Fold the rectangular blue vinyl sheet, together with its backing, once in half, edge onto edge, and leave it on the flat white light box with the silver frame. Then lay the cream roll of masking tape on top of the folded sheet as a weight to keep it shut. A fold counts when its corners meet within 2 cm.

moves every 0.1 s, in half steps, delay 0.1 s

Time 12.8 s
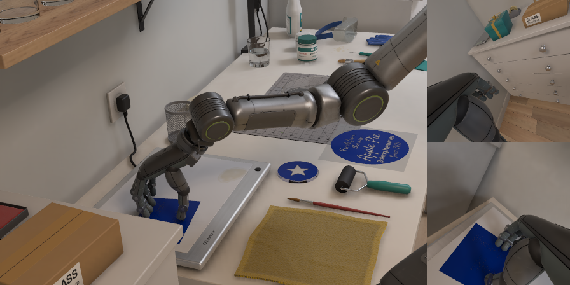C527 R461679528499600500403499526058t518518648i525594650m505594649r485594645l467597630e568630555 L544630372500600500593500536114t518513647i525376648m505376649r485375645l467377622e633631384

hold
R504508501
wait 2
R504508501t501503500i500498500m500498500r500498500
Rt501506500m500499500r500495500l500497500
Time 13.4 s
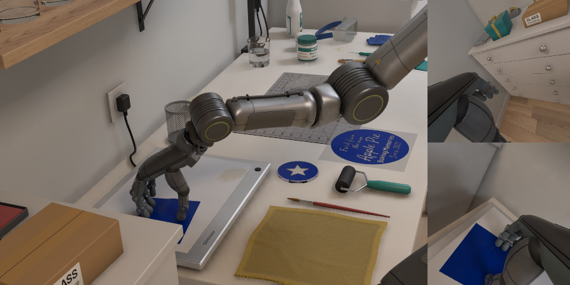C527 R461680528499600500403499526058t517518648i525594650m505594649r485594645l467597630e568629554 L544630372500600500593500536114t518513647i525376648m505376649r485375645l467377622e633631384

Rt502515498i500493499m500496499r500494500l500493500
Rt502525496i500489498m500494499
Rt503527494i500487497m500493498r500497500
Rt502522495i500487498m500492499r500496500l500496500
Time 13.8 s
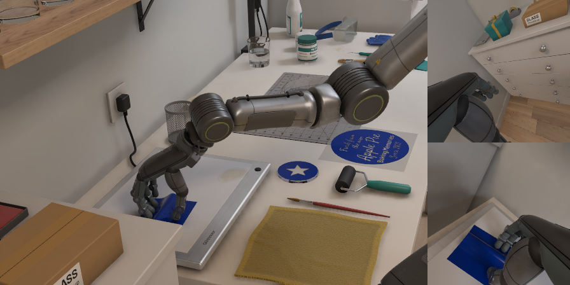C527 R461680528499600500403499526035t518535646i525586648m505588648r485588645l467590630e568630554 L544630372500600500593500536114t518513647i525376648m505376649r485375645l467377622e633631384

Rt501508498i500492499r500494500l500494500
Rt499495502i500499501m500498501r500494500l500493500
Rt498486505i500504502m500500502r500494500l500494500
hold
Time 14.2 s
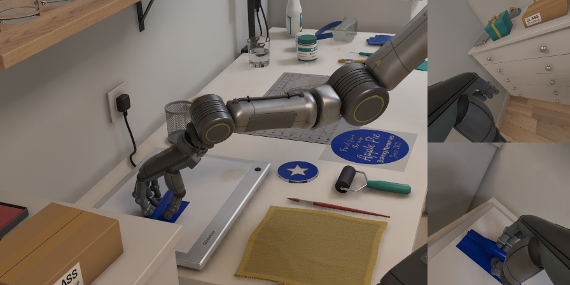C527 R461680528498600500403498526020t519542645i525578647m505582648r485581645l467583630e568630554 L544630372500600500593500536114t518513647i525376648m505376649r485375645l467377622e633631384

Rt499490502i500505501m500501501r500500499l500501500
R504506501500500498500t500492502i500501501m500499501r500502500
Rt500498501m500500501r500499500l500499500
Rt500504500i500498500m500499500r500497500l500497500
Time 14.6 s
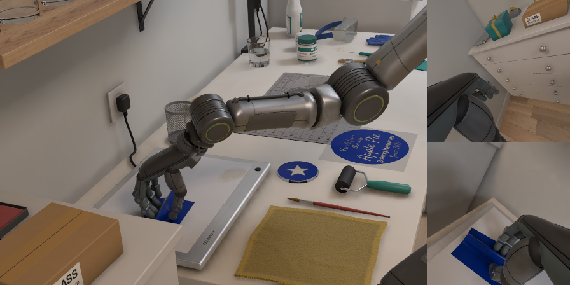C527 R461680528499600500403499526028t518535647i525581649m505582649r485581645l467583630e568630554 L544630372500600500593500536114t518513647i525376648m505376649r485375645l467377622e633631384

Rt500506499i500497499
Rt500504499r500497500l500497500
Rt500501500i500499500
R504506503t500498501i500501501
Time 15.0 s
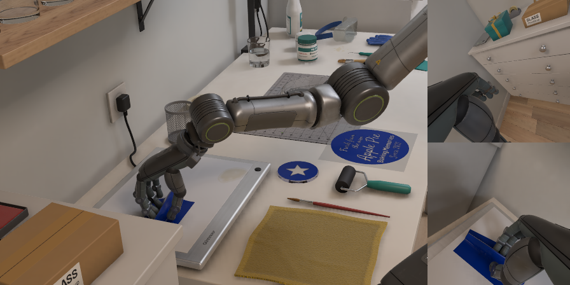C527 R461680527499600500403499526022t518539646i525579648m505581648r485577645l467579630e568630554 L544630372500600500593500536114t518513647i525376648m505376649r485375645l467377622e633631384

Rt500497501
hold
Rt500497501
Rt500498500i500501500
R504504503t500503500i500499500m500499500
R504502503t501508498i500496499m500497499l500499500
R504498503t501511497i500494498m500496499
R504496501t501510497m500496499r500499500
R504488501i500496499r500498500l500499500
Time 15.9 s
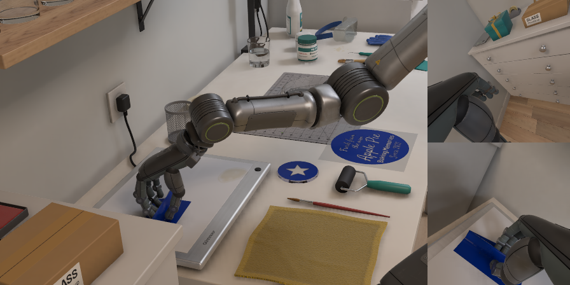C527 R461680528499600500403499526014t519545645i525575648m505578648r485576645l467578630e568630554 L544630372500600500593500536114t518513647i525376648m505376649r485375645l467377622e633631384

R504482501
R504476501t500502499i500498500m500499500l500498500
R504474501t500502500m500499500r500499500
R502470500
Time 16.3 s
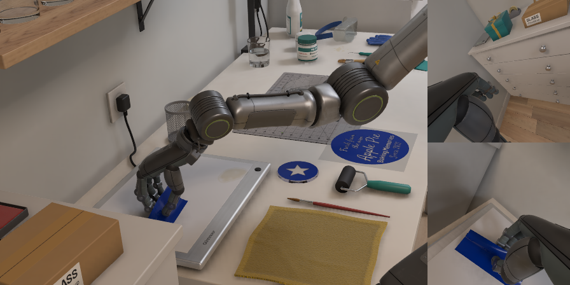C527 R462677528499600500403499526005t519551643i525571647m505576647r485574645l467577630e568630555 L544630372500600500593500536114t518513647i525376648m505376649r485375645l467377622e633631384

R502468500t500502500i500499500m500499500r500499500
R502464500t500502500i500498500m500498500r500498500l500499500
R502462500l500498500
R502462500t500502499i500498500m500498500r500498500
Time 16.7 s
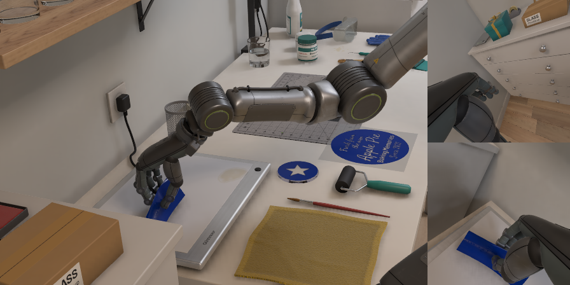C527 R462672528499600500403499526002t519552644i525570647m505574647r485573645l467575630e567629556 L544630372500600500593500536114t518513647i525376648m505376649r485375645l467377622e633631384

R502462500t500502499i500498500m500498500r500498500l500498500
R502466500
R502468500
R502478500t500503499i500498499m500499500r500499500l500499500
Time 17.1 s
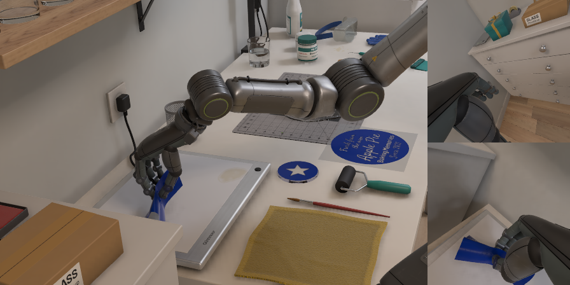C527 R462666528499600500403499526000t519553644i525569647m505572647r485571645l467573630e566627556 L544630372500600500593500536114t518513647i525376648m505376649r485375645l467377622e633631384

hold
R502494498i500497499
hold
hold
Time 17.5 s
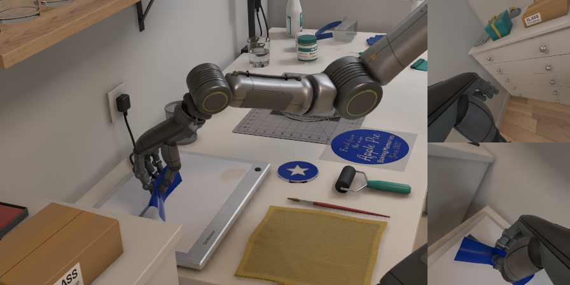C527 R462665528499600500403499526000t519553644i525569647m505571647r485570645l467572630e566627557 L544630372500600500593500536114t518513647i525376648m505376649r485375645l467377622e633631384

R499498506506506513500
R498498512512512524500
R497500516517518533500
R495500517518520538500
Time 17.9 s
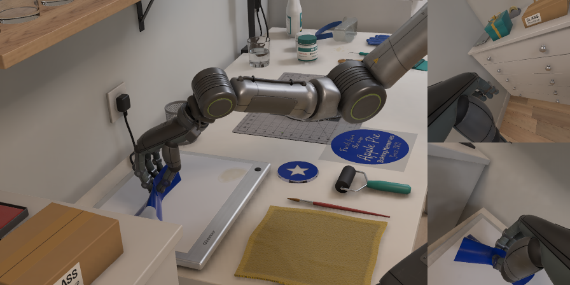C527 R461664529491600504405490530000t519553644i525569647m505571647r485570645l467572630e567629556 L544630372500600500593500536114t518513647i525376648m505376649r485375645l467377622e633631384

R495500517520520538500
R495500515520518538500
R495500515520518538500
R493500515520518538500
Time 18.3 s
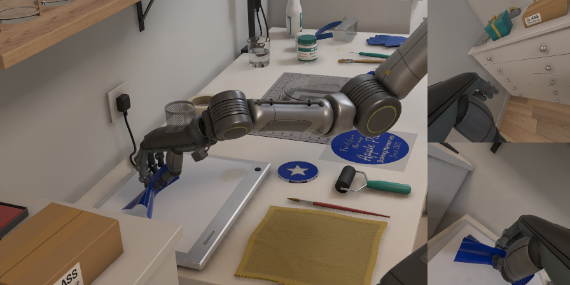C527 R458664533471594517414466538000t519553644i525569647m505571647r485570645l467572630e574636552 L544630372500600500593500536114t518513647i525376648m505376649r485375645l467377622e633631384

R495504515518520538500
R495504515518520538500
R496506513518520538500
R498510510520518538500
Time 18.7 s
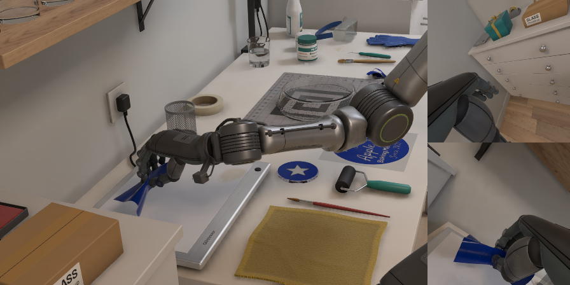C527 R456665536454583531429444542000t519553644i525569647m505571647r485570645l467572630e579639547 L544630372500600500593500536114t518513647i525376648m505376649r485375645l467377622e633631384

R513522498517516533500
R525532486514512525500
R537540476504508511500
R541542473496504497500
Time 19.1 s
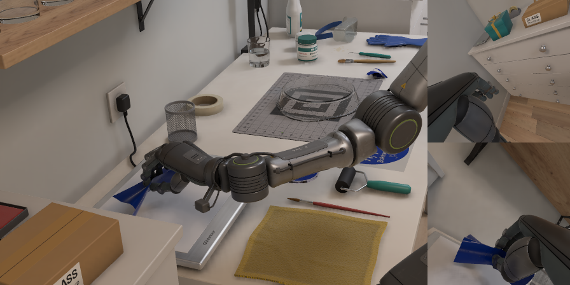C527 R458670535443570543444429542000t519553644i525569647m505571647r485570645l467572630e582641539 L544630372500600500593500536114t518513647i525376648m505376649r485375645l467377622e633631384

R539540474488502486500
R534534477484500477500
R522520488478500472500
R511508494473500467500t500502500
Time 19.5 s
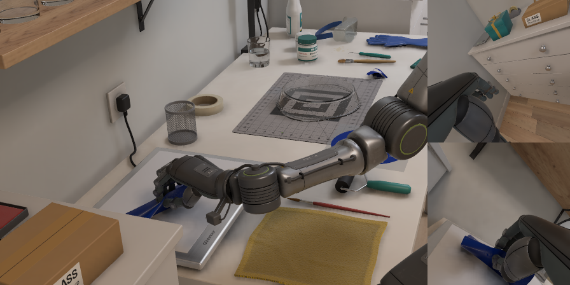C527 R464676531450577539439437547000t519553644i525569647m505571647r485570645l467572630e585643537 L544630372500600500593500536114t518513647i525376648m505376649r485375645l467377622e633631384

R504500501472500465500t500501500i500498500
R502498500472498463500
R502498500472498463500t500497501i499500500m500501501r500501500l500501500
R502498500472500463500t499490503i500503501m500502502r500503500l500503500
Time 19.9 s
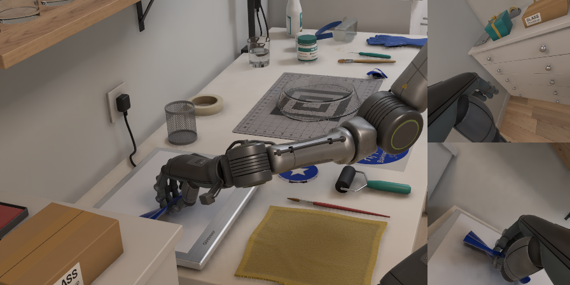C527 R466678530467591525428459556000t519552644i525569648m505571647r485570645l467572630e582641540 L544630372500600500593500536114t518513647i525376648m505376649r485375645l467377622e633631384

R502498498472500465500t499483503i500507501m500506501r500507500l501507500
R502500500473500465500t499488503i500504501m500502501r500504500l501504500
R502500500475500467500t500490501i500505500m500504500r500505500l500505500
R502500500478500472500t500497500i500502500m500501500r500501500l500501500
